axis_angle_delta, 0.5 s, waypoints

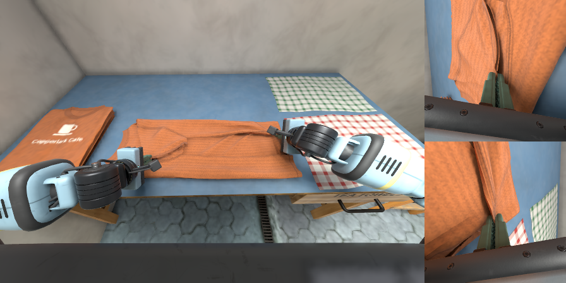R 582 -268 826, 72 -1 -70, 70 -3 72, 3. L 465 225 829, 72 -2 -70, -70 2 -72, 3. Base. Head 0 52. Camera 206 0 1254, 62 0 -78, 0 -100 0

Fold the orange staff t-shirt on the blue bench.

right position: -0.4 -0.2 0.2; rotation: -0.30 -0.90 -0.30 1.7; gripper: 1.6
left position: -0.1 0.0 0.4; rotation: -0.82 0.41 -0.41 1.2; gripper: 1.6
base: 0.0 0.0 0.0
head: -0.1 -0.1
